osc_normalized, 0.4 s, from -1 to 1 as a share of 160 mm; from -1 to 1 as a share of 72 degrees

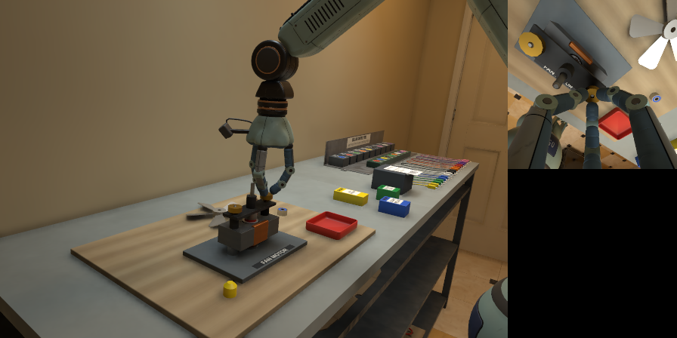R 470 93 137, 0 -1 -100, 26 -97 1, 13, tips 0 -15 147, 13 7 146, -12 7 146. Base. Camera 44 697 353, 59 -77 -24, -78 -62 7

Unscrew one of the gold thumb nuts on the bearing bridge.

[-0.001, 0.001, -0.004, 0.005, 0.002, 0.649, 0.79, 0.000, 0.000, 0.000, 0.000, 0.000, 0.000, -0.006, 0.005, -0.002, 0.000, 0.000, 0.000]
